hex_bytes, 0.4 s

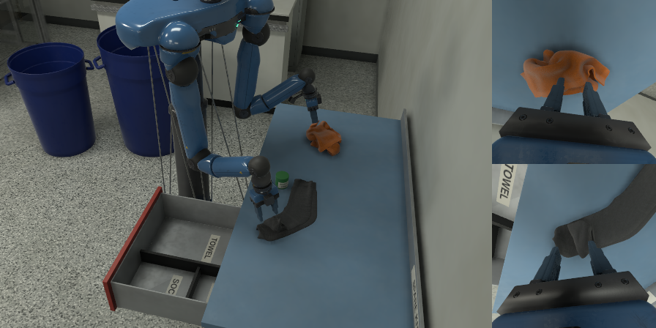R 106 1182 1178, 18 98 -2, 88 -15 46, 53. L 347 1148 1782, 26 97 2, -3 -1 100, 37. Base. Camera 1458, 1 63 78, 100 -2 0

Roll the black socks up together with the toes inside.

7A075F93C8698CF7341AA8008008008008008009AE800800800
